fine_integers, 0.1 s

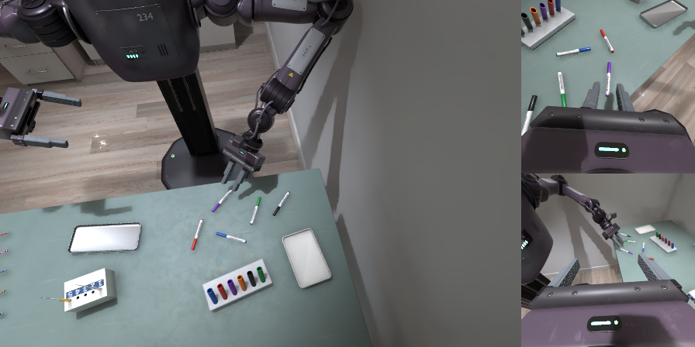R 365 -164 1084, 7 93 -37, 100 -8 -1, 110. L 460 173 849, 53 -54 -66, -72 -70 0, 30. Camera 829 227 1554, -48 5 -88, 15 99 -3
36450,-16410,108418,-15513,-14234,-10443,11000,46042,17256,84856,23927,-10133,10898,3002

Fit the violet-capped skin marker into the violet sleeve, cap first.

36453,-16390,108419,-15511,-14242,-10450,11000,46176,17155,84496,23926,-10133,10894,3002
